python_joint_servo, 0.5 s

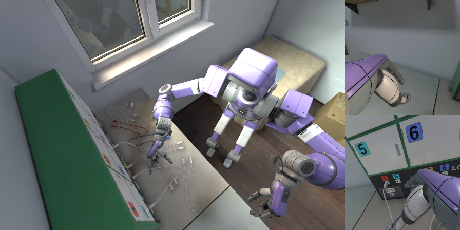R joints 69 59 -31 116 47 -53 88, 602 -201 161, 37 68 -64, 89 -45 4, 72, tips 15 -12 123, 15 105 124, 6 44 74, -10 40 66. L joints 120 68 -61 129 58 -79 99, 540 202 302, 43 -44 -79, -85 -50 -19, 13, tips 15 -27 124, 15 -67 125, 6 -44 74, -10 -40 66. Torso joints 343. Base. Camera 717 36 1006, -40 -37 -84, -59 81 -7
right.servo_j([1.209, 1.026, -0.536, 2.021, 0.820, -0.924, 1.535])
right.gripper.move(0.072)
right.move_thumb(0.015, -0.012, 0.123)
right.move_index(0.015, 0.105, 0.124)
right.move_middle(0.006, 0.044, 0.074)
right.move_ring(-0.010, 0.040, 0.066)
left.servo_j([2.098, 1.186, -1.066, 2.251, 1.005, -1.370, 1.733])
left.gripper.move(0.013)
left.move_thumb(0.015, -0.027, 0.124)
left.move_index(0.015, -0.067, 0.125)
left.move_middle(0.006, -0.044, 0.074)
left.move_ring(-0.010, -0.040, 0.066)
torso.move(0.343)
base.move(0.000, 0.000, 0.000)

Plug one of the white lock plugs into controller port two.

right.servo_j([1.207, 1.030, -0.537, 2.019, 0.847, -0.946, 1.548])
right.move_index(0.015, 0.106, 0.124)
right.move_middle(0.006, 0.043, 0.075)
right.move_ring(-0.010, 0.040, 0.067)
left.move_thumb(0.016, -0.026, 0.124)
left.move_index(0.015, -0.066, 0.125)
left.move_ring(-0.010, -0.040, 0.067)
